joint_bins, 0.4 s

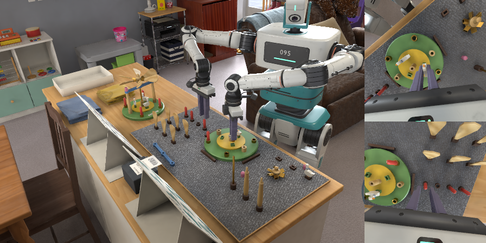R joints 107 70 -116 126 -91 78 -110, 357 -297 102, 0 0 -100, -26 -96 0, 29. L joints 97 -3 -106 78 -79 76 -143, 430 -79 97, 0 0 -100, 67 74 0, 12. Torso joints 388. Base. Camera 1406 550 889, -62 -59 -52, -66 75 -7

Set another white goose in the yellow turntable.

128 128 128 128 128 128 128 59 126 125 127 125 127 128 118 0 128 128 128 128
